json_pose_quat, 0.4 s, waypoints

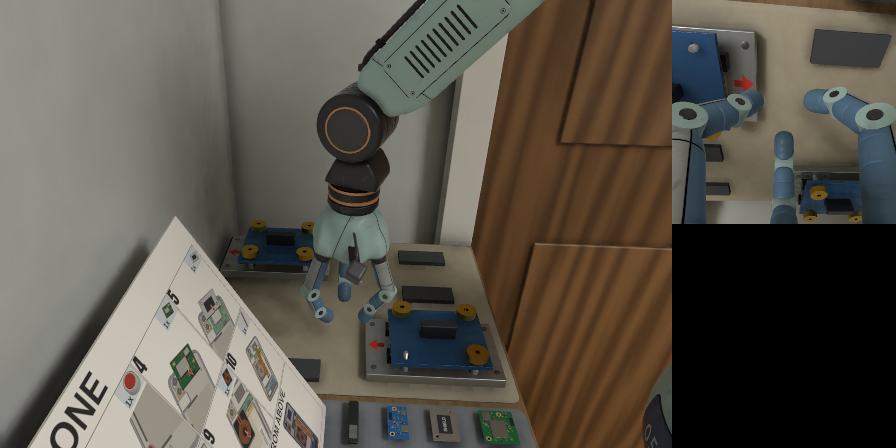R 456 -122 83, 3 0 -100, 90 -43 2, 38, tips 0 -27 147, 23 13 147, -23 13 147. Base. Camera 448 419 519, 4 -86 -50, -100 -5 2
{"arm": {"position": [0.456, -0.122, 0.083], "rotation": [0.005, 0.844, 0.536, 0.013], "gripper": 0.038, "thumb": [0.000, -0.027, 0.147], "index": [0.023, 0.013, 0.147], "middle": [-0.023, 0.013, 0.147]}, "base": [0.000, 0.000, 0.000]}

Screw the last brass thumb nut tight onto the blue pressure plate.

{"arm": {"position": [0.521, -0.111, 0.083], "rotation": [0.017, 0.524, 0.851, 0.014], "index": [0.024, 0.013, 0.147]}}
